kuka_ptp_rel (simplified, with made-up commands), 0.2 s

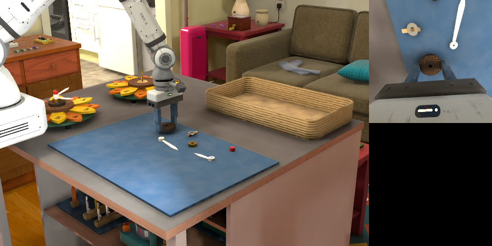R joints 34 45 110 0 25 61, 479 -279 31, 1 -1 -100, -100 8 -1, 53. Torso joints 546. Base. Camera -577 -1378 625, 67 65 -36, 69 -73 -2

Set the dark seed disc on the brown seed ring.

PTP_REL {A1 -0.10, A2 -3.45, A3 0.62, A4 -0.01, A5 2.78, A6 -0.41}
GRIP(43.7)
